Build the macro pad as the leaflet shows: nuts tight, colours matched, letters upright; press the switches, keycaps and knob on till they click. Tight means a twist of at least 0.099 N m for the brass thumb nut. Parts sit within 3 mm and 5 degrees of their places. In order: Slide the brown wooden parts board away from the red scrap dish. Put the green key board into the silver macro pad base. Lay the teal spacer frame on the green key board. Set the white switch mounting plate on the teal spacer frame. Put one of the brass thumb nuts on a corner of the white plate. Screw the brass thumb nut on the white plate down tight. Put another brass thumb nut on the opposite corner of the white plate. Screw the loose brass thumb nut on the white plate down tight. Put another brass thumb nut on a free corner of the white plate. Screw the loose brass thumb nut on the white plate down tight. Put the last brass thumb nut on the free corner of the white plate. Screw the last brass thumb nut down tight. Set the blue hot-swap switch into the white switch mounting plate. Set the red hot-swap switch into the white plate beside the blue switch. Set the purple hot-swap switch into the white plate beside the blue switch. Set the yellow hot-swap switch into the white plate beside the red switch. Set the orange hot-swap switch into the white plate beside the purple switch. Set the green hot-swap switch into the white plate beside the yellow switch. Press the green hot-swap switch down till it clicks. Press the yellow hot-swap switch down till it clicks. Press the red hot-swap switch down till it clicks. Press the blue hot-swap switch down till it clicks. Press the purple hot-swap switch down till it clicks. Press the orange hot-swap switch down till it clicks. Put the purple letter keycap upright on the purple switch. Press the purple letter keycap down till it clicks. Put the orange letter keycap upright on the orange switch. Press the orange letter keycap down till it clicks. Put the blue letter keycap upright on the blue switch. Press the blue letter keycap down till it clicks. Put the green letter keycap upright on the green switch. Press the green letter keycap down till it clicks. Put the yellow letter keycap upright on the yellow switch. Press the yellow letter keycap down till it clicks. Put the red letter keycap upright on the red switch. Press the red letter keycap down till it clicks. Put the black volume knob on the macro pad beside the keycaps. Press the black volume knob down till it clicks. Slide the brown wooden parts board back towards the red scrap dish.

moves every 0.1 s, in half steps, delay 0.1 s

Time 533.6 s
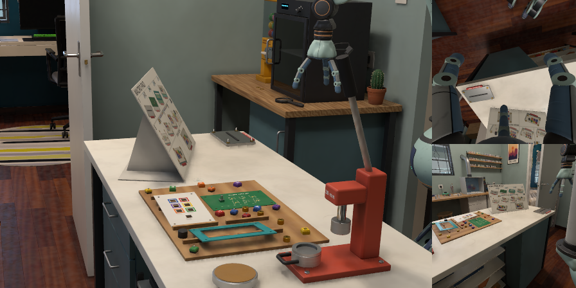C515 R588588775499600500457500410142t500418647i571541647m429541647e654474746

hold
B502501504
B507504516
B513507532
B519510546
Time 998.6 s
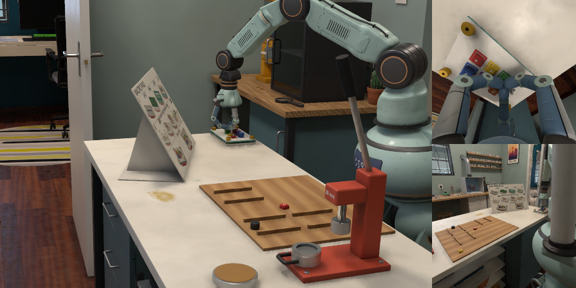C515 R515636811500600500451500587003t500490631i508505631m492504631e567522765

Rt500500501i499500500m501500500
Rt500502499i497498498m503498498
R500504500t500504498i494497496m506497496
R500484500i494496496
R504470491t500502499i496498498m504498498
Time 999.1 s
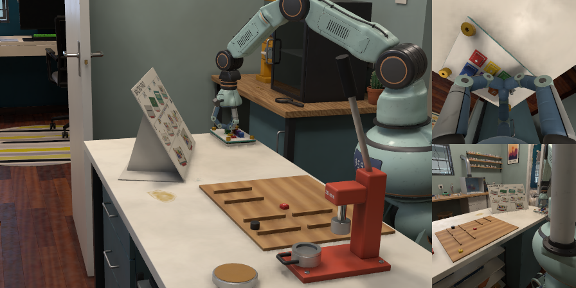C515 R515636811500600500451500587000t500492630i507504630m493503630e567522764

R511470472500498500500t500495500i503502500m497502500
R521484445500494500500t500488502i510506502m489506502
R531492422500492500500t500486503i513507503m487508503
R537496405500490500500t500490501i510506502
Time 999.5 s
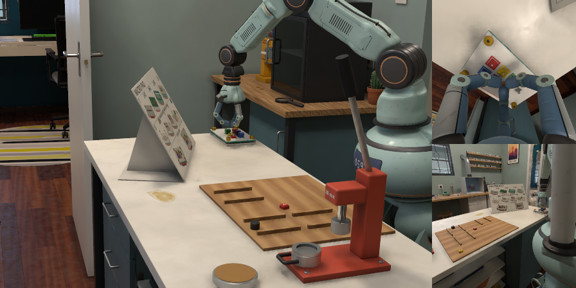C515 R518631803499600500449500586012t500484632i512507631m488506631e569514760

R542498394498488499500t500496500
R545498386498488499500t500499500
R545498386498486499500
R546500387498484499500
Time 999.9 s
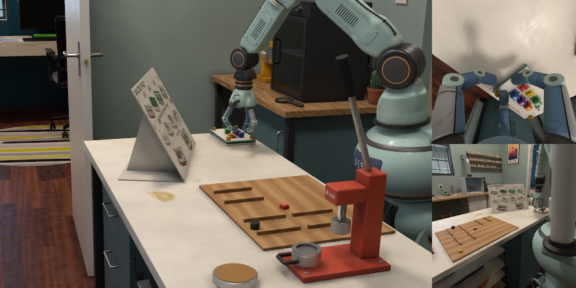C515 R527631779499600500441499581029t500477633i519511632m481511633e572502748

R546500387498484499500
R545498389498484499500
R543498389498482499500
R544500388498482499500
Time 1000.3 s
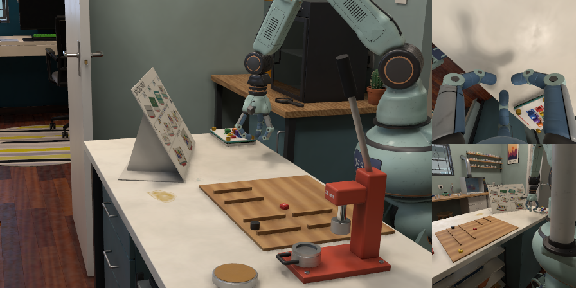C515 R537630755499600500432499573029t500477633i519511632m481511633e576493735

R546500387498482499500
R545498389498480499500
R545498386498478499500
R543498389498480499500
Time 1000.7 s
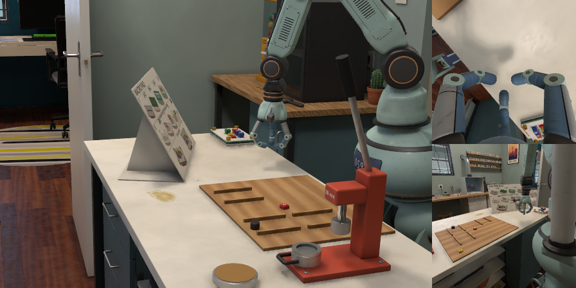C515 R547630730500600500421500562029t500477633i519511632m480511633e580488722

R543498389498480499500
R544498388500480500500
R546500384498480499500
R544500388498480499500
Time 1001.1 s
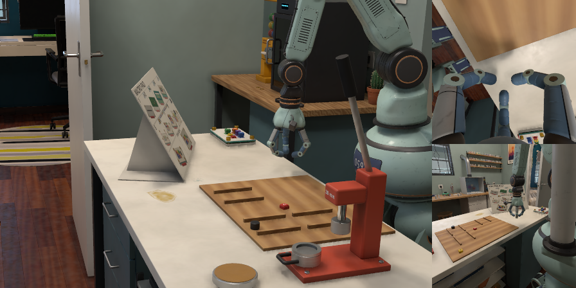C515 R557630706499600501413499549029t500477633i519511632m480511633e584485709

R543498385498478499500
R543498385498478499500
R545500386498480499500
R544500388498482499500
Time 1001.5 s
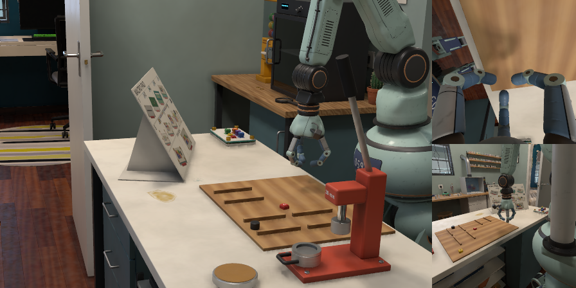C515 R567630681500600501406499535029t500477633i519511632m480511633e589484695

R543500385498482499500
R543500385498482499500
R543500385498482499500
R543500385498484499500
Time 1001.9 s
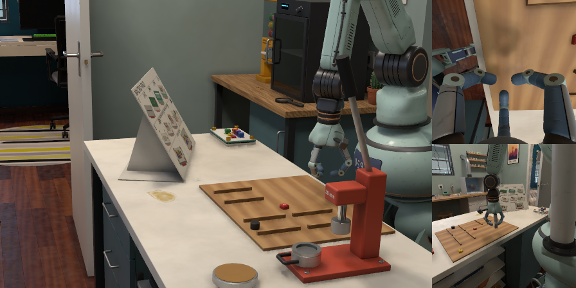C515 R577629657500600501402499522029t500477633i519511632m480511633e595485683

R544500383498484499500
R543500385498484499500
R541500384498486499500
R540502390498488499500
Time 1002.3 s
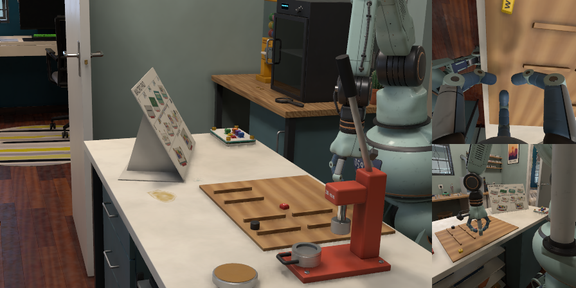C515 R586629632500600501400499510029t500477633i519511632m480511633e601489670

R538504401498490499500
R531510418498492499500
R523522439498494499500
R514530459497496501500
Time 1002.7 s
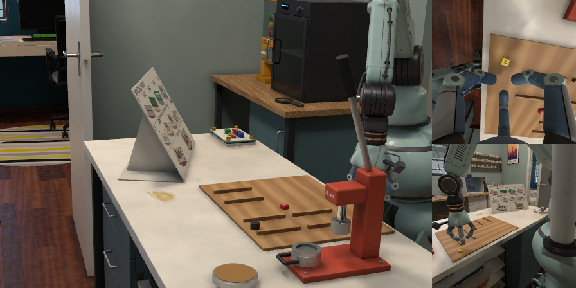C515 R594631612500600501400500502029t500477633i519511632m480511633e606495659

R506530480497496501500
R502522494
R499512502
hold
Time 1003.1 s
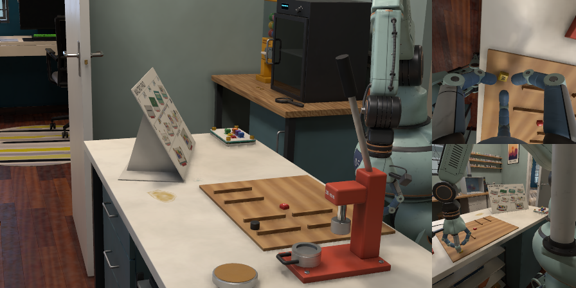C515 R596637608500600500400500500029t500477633i519511632m480511633e606500653

hold
hold
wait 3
R500512500496502502500
R499524502490504505500
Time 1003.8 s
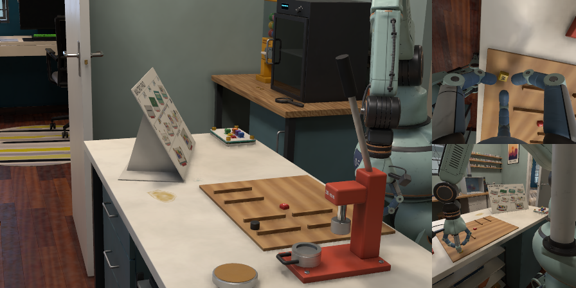C515 R596637608500600500400500500029t500477633i519511632m480511633e606500653

R499526502
R500522500
R500516500
R500510500
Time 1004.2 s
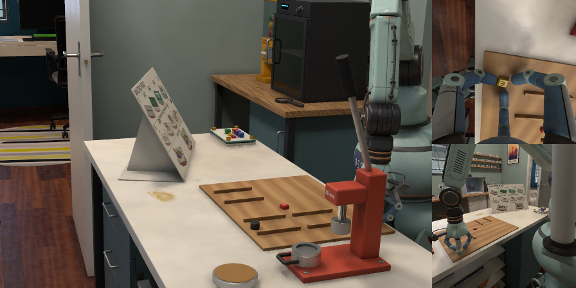C515 R595642608497600495400498502029t500477633i519511632m480511633e605502651

hold
R500502500
Rt500506500i496497500m505497500
hold
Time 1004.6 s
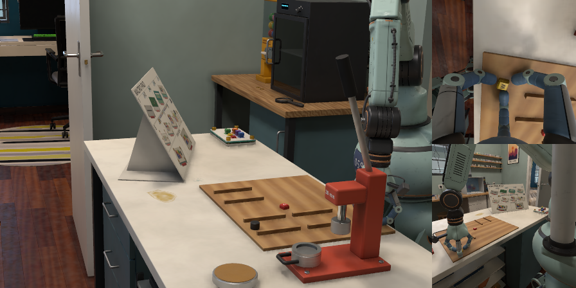C515 R595643608497600495400497502029t500478633i519511632m481511633e605503651

Rt500505500i496498500
Rt500504500i496498500m505497500
Rt500499499i499500499m501499499
Rt500501498i496498497m504498497
